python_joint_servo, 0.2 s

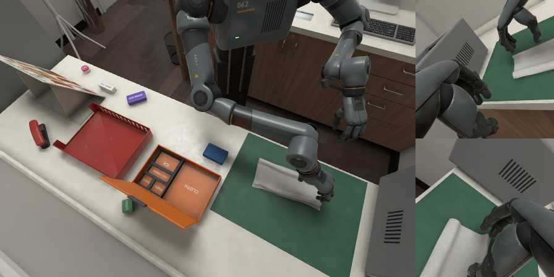R joints 48 14 -46 74 40 -59 6, 652 64 78, 0 0 -100, 70 72 0, 56, tips 17 11 124, 27 83 125, 6 83 125, -16 83 121. L joints -4 55 -24 134 14 -61 48, 500 224 129, 18 -3 -98, -98 10 -19, 32, tips 17 -23 123, 26 -71 125, 6 -71 124, -15 -71 121. Torso joints 797. Base. Camera 747 -298 800, -45 5 -89, 22 97 -5
right.servo_j([0.842, 0.241, -0.806, 1.283, 0.699, -1.038, 0.112])
right.gripper.move(0.056)
right.move_thumb(0.017, 0.011, 0.124)
right.move_index(0.027, 0.083, 0.125)
right.move_middle(0.006, 0.083, 0.125)
right.move_ring(-0.016, 0.083, 0.121)
left.servo_j([-0.064, 0.961, -0.422, 2.337, 0.237, -1.065, 0.835])
left.gripper.move(0.032)
left.move_thumb(0.017, -0.023, 0.123)
left.move_index(0.026, -0.071, 0.125)
left.move_middle(0.006, -0.071, 0.124)
left.move_ring(-0.015, -0.071, 0.121)
torso.move(0.797)
base.move(0.000, 0.000, 0.000)

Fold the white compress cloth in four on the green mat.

right.servo_j([0.934, 0.190, -0.813, 1.133, 0.892, -0.992, -0.150])
right.move_thumb(0.017, 0.010, 0.124)
right.move_index(0.027, 0.084, 0.125)
left.servo_j([-0.069, 0.965, -0.413, 2.343, 0.247, -1.075, 0.837])
left.move_index(0.026, -0.070, 0.124)
left.move_ring(-0.015, -0.070, 0.121)
base.move(0.000, 0.000, -0.001)
